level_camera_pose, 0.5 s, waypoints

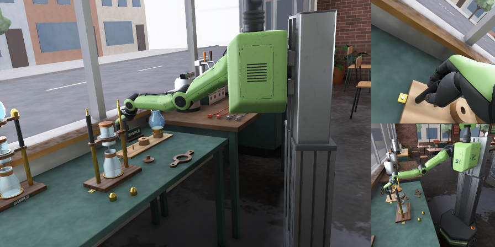R -354 496 1532, 0 100 0, -70 0 71, 13, tips 15 32 125, 23 61 125, 7 59 125, -10 41 61. Base. Camera 595, -2 28 96, 100 7 0
R411624633500600500430500571013t500500500i500500500m500500500r500500500 B500500500

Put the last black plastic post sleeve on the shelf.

R411611633500600500431500573000t499506498i500498500m500496499
